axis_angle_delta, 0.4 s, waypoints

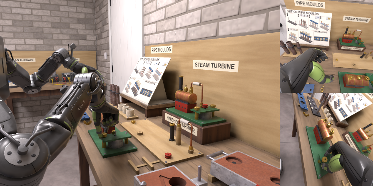R 416 -120 919, 1 0 -100, 70 72 0, 13, tips 14 27 125, 18 66 126, 7 44 70, -9 39 63, -21 41 57. L 457 189 1058, 23 -60 -77, -93 -36 0, 62, tips 15 -8 124, 21 -85 125, 4 -86 126, -13 -86 122, -28 -88 109. Camera 252 -819 1196, 40 90 -18, 91 -41 -1

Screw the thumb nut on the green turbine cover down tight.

right position: 0.1 0.0 0.0; rotation: 0.92 0.38 -0.04 0.7; gripper: 0.0; thumb: -0.9 1.2 -0.1; index: 0.9 -1.1 -0.2; middle: 0.0 0.0 -0.1; ring: 0.0 0.1 -0.1; little: -0.1 0.0 -0.1
left position: 0.0 0.0 0.0; thumb: 0.0 0.0 0.0; index: 0.0 0.0 0.0; middle: 0.0 -0.1 0.0; ring: 0.0 -0.1 0.0; little: 0.0 0.1 0.0
